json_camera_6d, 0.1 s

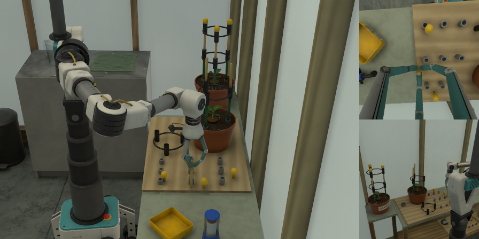R 48 182 1877, -1 85 52, 56 -43 71, 6, tips 0 -10 198, 7 4 198, -8 5 198. Base. Camera 2074, 0 -85 -52
{"arm": {"position": [0.048, 0.182, 1.877], "rotation": [-0.829, -0.300, 0.472, 0.559, -0.430, 0.709], "gripper": 0.006, "thumb": [0.000, -0.010, 0.198], "index": [0.007, 0.004, 0.198], "middle": [-0.008, 0.005, 0.198]}, "base": [0.000, 0.000, 0.000]}

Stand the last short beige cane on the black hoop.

{"arm": {"position": [0.050, 0.152, 1.863], "rotation": [-0.829, -0.300, 0.472, 0.559, -0.430, 0.709], "gripper": 0.012, "thumb": [0.000, 0.006, 0.192], "index": [-0.014, -0.008, 0.188], "middle": [0.012, -0.008, 0.188]}, "base": [0.000, 0.000, 0.000]}
